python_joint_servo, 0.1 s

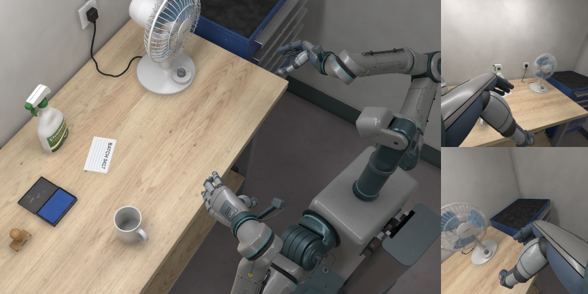R joints 127 70 94 134 41 104 -77, 485 -154 304, 59 54 -60, 62 -78 -9, 72, tips 15 6 122, 21 91 122, 4 94 123, -12 94 119, -28 93 103. L joints 152 110 108 134 -21 -117 108, 266 275 361, 33 -61 -72, -94 -30 -18, 93, tips 15 10 122, 21 -103 119, 4 -105 123, -13 -106 119, -28 -102 98. Torso joints 766. Camera -88 747 1517, 34 -39 -85, -70 -72 5
right.servo_j([2.220, 1.220, 1.639, 2.331, 0.716, 1.813, -1.339])
right.gripper.move(0.072)
right.move_thumb(0.015, 0.006, 0.122)
right.move_index(0.021, 0.091, 0.122)
right.move_middle(0.004, 0.094, 0.123)
right.move_ring(-0.012, 0.094, 0.119)
right.move_little(-0.028, 0.093, 0.103)
left.servo_j([2.645, 1.914, 1.891, 2.345, -0.370, -2.048, 1.879])
left.gripper.move(0.093)
left.move_thumb(0.015, 0.010, 0.122)
left.move_index(0.021, -0.103, 0.119)
left.move_middle(0.004, -0.105, 0.123)
left.move_ring(-0.013, -0.106, 0.119)
left.move_little(-0.028, -0.102, 0.098)
torso.move(0.766)

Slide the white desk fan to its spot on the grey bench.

right.servo_j([2.038, 1.205, 1.599, 2.293, 0.576, 1.567, -1.178])
right.gripper.move(0.075)
right.move_thumb(0.015, 0.002, 0.122)
right.move_index(0.021, 0.092, 0.122)
right.move_middle(0.004, 0.093, 0.123)
left.servo_j([2.645, 1.913, 1.891, 2.344, -0.371, -2.047, 1.878])
